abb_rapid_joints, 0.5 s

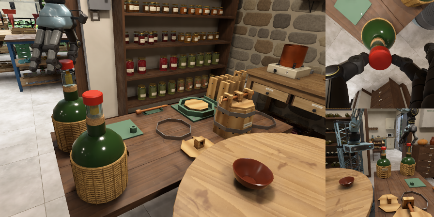R joints 10 38 51 94 -33 64 -132, 682 291 345, 0 -1 -100, -100 -4 0, 41, tips 0 -33 175, 30 97 176, 0 32 177, -30 103 173. Torso joints 540. Base. Camera 129 -244 517, 86 27 -44, 32 -95 5
MoveAbsJ [9.8,38.1,51.0,94.5,-32.7,63.7,-131.6], vmax, fine, tool0;
g_MoveTo 40.8;
Set_thumb [0.0,-32.5,174.8];
Set_index [30.3,96.9,175.7];
Set_middle [0.0,31.6,177.2];
Set_ring [-30.3,103.2,173.3];
Set_torso [540.1];
Set_base [0.0,0.0,0.0];

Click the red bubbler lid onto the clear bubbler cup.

MoveAbsJ [9.1,38.7,50.7,93.8,-33.1,63.4,-131.3], vmax, fine, tool0;
g_MoveTo 26.0;
Set_thumb [0.0,3.7,159.2];
Set_index [30.3,96.5,175.9];
Set_middle [0.0,-23.7,148.1];
Set_ring [-30.3,108.5,169.5];
